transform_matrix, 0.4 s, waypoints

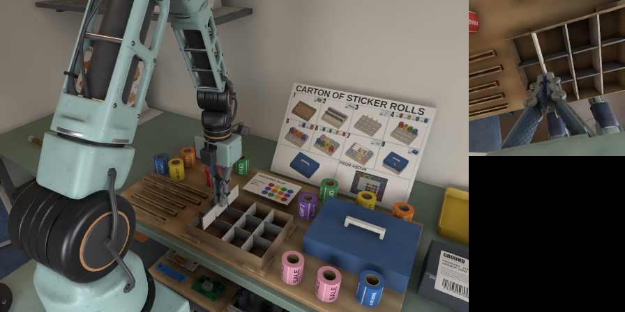R 433 93 104, -1 -1 -100, 4 -100 1, 2. Base. Camera -111 -341 664, 69 49 -53, 57 -82 -3
matrix: 0.999 0.036 -0.013 0.433 0.036 -0.999 -0.007 0.093 -0.013 0.006 -1.000 0.104; gripper: 0.002
base: 0.000 0.000 0.000

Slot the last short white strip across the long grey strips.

matrix: 0.999 0.036 -0.012 0.433 0.036 -0.999 -0.007 0.093 -0.012 0.007 -1.000 0.101; gripper: 0.000
